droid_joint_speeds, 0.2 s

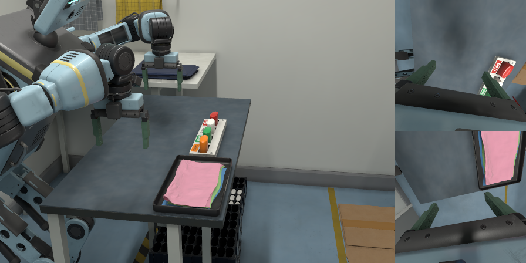R joints 139 56 -85 116 -75 101 -28, 454 -260 170, 1 1 -100, 100 0 1, 110. L joints 142 63 -91 124 105 -98 -27, 419 281 147, 0 1 -100, 100 1 0, 110. Torso joints 298. Base. Camera 843 -1302 642, -17 91 -38, 98 18 -2

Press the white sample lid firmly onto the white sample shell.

done
